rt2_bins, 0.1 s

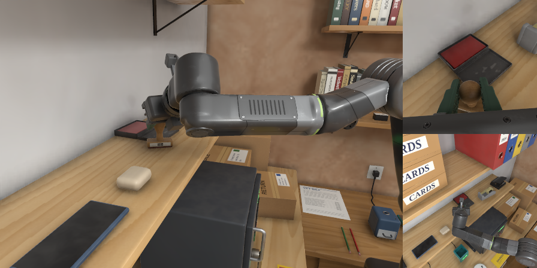R 759 79 1357, 60 -55 -57, -67 -74 0, 29. Camera 490 658 1552, 25 -91 -33, -96 -27 2

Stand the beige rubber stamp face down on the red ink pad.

0 128 128 132 128 128 128 255
